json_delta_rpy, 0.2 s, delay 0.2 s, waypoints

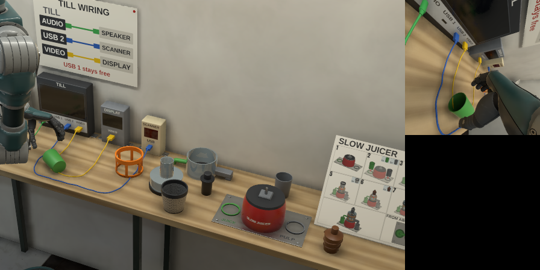R 209 155 844, 6 -50 -86, 100 10 1, 79, tips 15 -1 125, 21 94 125, 4 93 125, -13 94 121, -28 94 108. Base. Camera -273 -1617 1989, 46 72 -52, 86 -51 6

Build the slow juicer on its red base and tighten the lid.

{"arm": {"position": {"x": 0.2, "y": -2.3, "z": -3.5}, "rotation": {"roll": 0.1, "pitch": 0.2, "yaw": 0.1}, "thumb": {"thumb_x": 0.1, "thumb_y": 0.1, "thumb_z": 0.0}, "index": {"index_x": 0.0, "index_y": 0.2, "index_z": 0.0}, "middle": {"middle_x": 0.0, "middle_y": 0.2, "middle_z": 0.0}, "ring": {"ring_x": 0.0, "ring_y": 0.2, "ring_z": 0.0}, "little": {"little_x": -0.1, "little_y": 1.2, "little_z": -0.1}}}
